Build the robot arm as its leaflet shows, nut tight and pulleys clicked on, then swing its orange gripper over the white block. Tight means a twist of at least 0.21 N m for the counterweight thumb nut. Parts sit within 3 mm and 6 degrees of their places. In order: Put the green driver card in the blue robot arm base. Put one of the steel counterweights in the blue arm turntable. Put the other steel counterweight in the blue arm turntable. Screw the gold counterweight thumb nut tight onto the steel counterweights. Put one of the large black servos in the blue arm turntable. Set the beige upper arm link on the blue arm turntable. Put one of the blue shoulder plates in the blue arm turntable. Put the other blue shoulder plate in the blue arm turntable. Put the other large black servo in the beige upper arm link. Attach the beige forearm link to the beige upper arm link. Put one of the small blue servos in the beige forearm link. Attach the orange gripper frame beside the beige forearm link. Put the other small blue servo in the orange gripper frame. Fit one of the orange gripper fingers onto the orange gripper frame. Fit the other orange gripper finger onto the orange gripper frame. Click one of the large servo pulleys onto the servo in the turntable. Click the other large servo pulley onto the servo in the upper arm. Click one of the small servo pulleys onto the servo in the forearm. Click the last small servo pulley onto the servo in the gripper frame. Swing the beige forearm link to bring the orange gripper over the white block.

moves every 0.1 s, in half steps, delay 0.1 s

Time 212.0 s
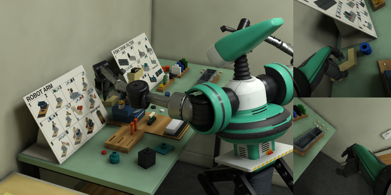C524 R627667761500600501539499592029t515517624i515577625m506544574r490540566l479539560e692653714 L449710728496600501504501400043t515482624i524424626m506424625r490460566l478461559e495667634

hold
hold
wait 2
L500498500
L500498502
hold
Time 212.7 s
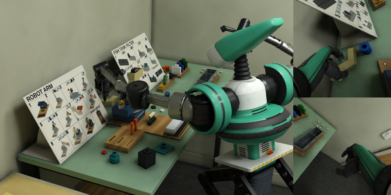C524 R627667761500600501539499592029t515517624i515577625m506544574r490540566l479539560e692653714 L449710728496600501504501400043t515482624i524424626m506424625r490460566l478461559e495667633

hold
hold
L502508502
L501518504
L501524504
L500522502
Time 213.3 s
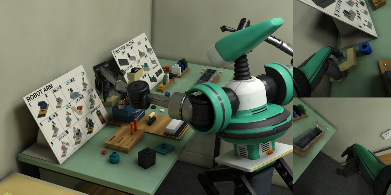C524 R627667761500600501539499592029t515517624i515577625m506544574r490540566l479539560e692653714 L449712729496600501504501400043t515482624i524424626m506424625r490460566l478461559e496667635

L500520500
L500514498
L500506498
hold
hold
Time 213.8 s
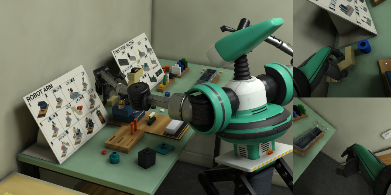C524 R627667761500600501539499592029t515517624i515577625m506544574r490540566l479539560e692653714 L449716729496600501504501400043t515482624i524424626m506424625r490460566l478461559e496669635

Lt500497500i500503500m500502500
Lt500495500i500505500m500505500
Lt500495500i500505500
Lt500496500i500505500m500505500
Lt500496500i500505500m500505500
Lt500496500i500506500m500505500
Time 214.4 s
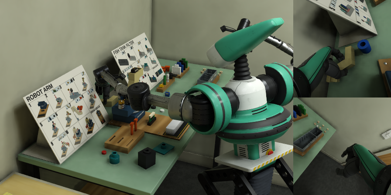C524 R627667761500600501539499592029t515517624i515577625m506544574r490540566l479539560e692653714 L449716729496600501504501400032t515477624i524430626m506430625r490460566l478461559e496669635

Lt500496500i500506500m500505500
Lt500496499i500503499m500502499
Lt501485496i499506498m499505498r500499498l501500498
Lt503475492i499510496m499509496r500500497
Lt503474492i498512497m499511496r500500497l501500497
Li498513496m500512495r500500497
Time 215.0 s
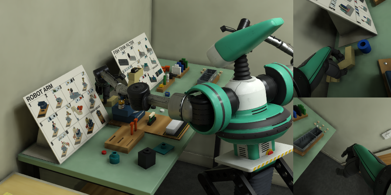C524 R627667761500600501539499592029t515517624i515577625m506544574r490540566l479539560e692653714 L449716729496600501504501400026t515474624i524433625m506433625r490460564l479461558e496669635

Lr500500497l501500497
Li499514496r500500497
Lr500500497l500500498
Lm499512496r500499497l500500498
L498484498
L494458497
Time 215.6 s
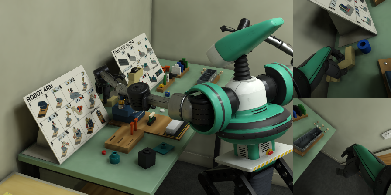C524 R627667761500600501539499592029t515517624i515577625m506544574r490540566l479539560e692653714 L449716729496600501504501400026t515474624i524434625m506433625r490460559l479461553e496669635

L493426491502500498500i498513496r500499498l500499499
L498402486503500496500
L507390481505500495500
L523386481509500495500r499499499l500499499
L539390483512498502500e464470435
